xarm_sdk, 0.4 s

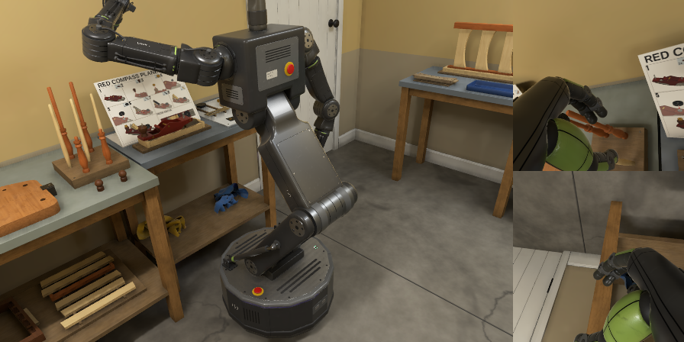R 181 -362 499, 81 -59 4, 15 13 -98, 70, tips 15 5 124, 24 89 125, 6 90 126, -10 40 66, -22 39 60. L 528 319 1155, -1 2 -100, -87 -49 0, 40, tips 15 -20 125, 24 -75 126, 6 -75 126, -10 -41 66, -22 -39 59. Base. Camera -975 931 1443, 66 -58 -48, -69 -72 -7
right.set_servo_cartesian([181.2, -361.9, 498.7, -87.5, 11.3, -125.7])
right.set_gripper_position(618)
right.move_thumb(14.8, 4.6, 124.3)
right.move_index(23.9, 89.2, 125.5)
right.move_middle(6.1, 89.5, 125.6)
right.move_ring(-9.9, 40.2, 66.0)
right.move_little(-21.6, 38.8, 59.9)
left.set_servo_cartesian([528.2, 318.5, 1155.1, -179.7, 1.1, -60.4])
left.set_gripper_position(355)
left.move_thumb(15.0, -19.5, 124.7)
left.move_index(23.8, -74.5, 125.6)
left.move_middle(6.2, -74.6, 125.6)
left.move_ring(-10.2, -40.6, 65.6)
left.move_little(-21.6, -39.2, 59.4)
base.move(0.0, 0.0, 0.0)

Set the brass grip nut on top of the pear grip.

right.set_servo_cartesian([181.3, -361.6, 498.6, -87.5, 11.4, -125.7])
right.set_gripper_position(616)
right.move_thumb(14.9, 4.2, 124.6)
right.move_index(23.8, 89.2, 125.8)
right.move_middle(6.1, 89.8, 125.5)
right.move_ring(-10.0, 40.3, 65.8)
right.move_little(-21.4, 38.8, 59.9)
left.set_servo_cartesian([500.8, 228.1, 1111.4, -180.3, 0.6, -75.6])
left.set_gripper_position(354)
left.move_thumb(14.9, -19.6, 124.7)
left.move_ring(-10.2, -40.6, 65.7)
left.move_little(-21.3, -39.2, 59.4)
base.move(0.0, 0.1, 0.0)
